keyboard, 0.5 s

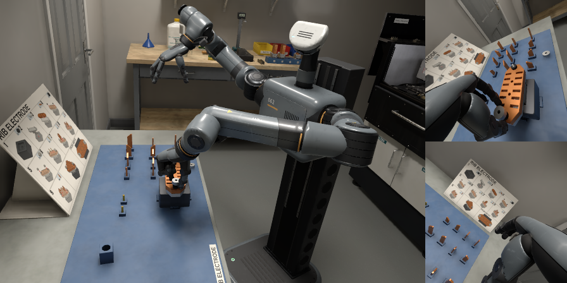R -128 344 1159, 0 100 0, -97 0 -23, 96, tips 17 -13 122, 29 106 123, 6 107 125, -18 107 121. L -64 524 765, 1 100 -1, 76 -1 -65, 17, tips 18 -22 124, 25 -68 125, 6 -45 65, -13 -42 58. Base. Camera 650, 4 45 89, 100 -9 0

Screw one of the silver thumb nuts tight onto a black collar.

L> d2 r1 s1 q46 x1 thumb -1 -2 0 middle 0 1 6 ring 0 1 5
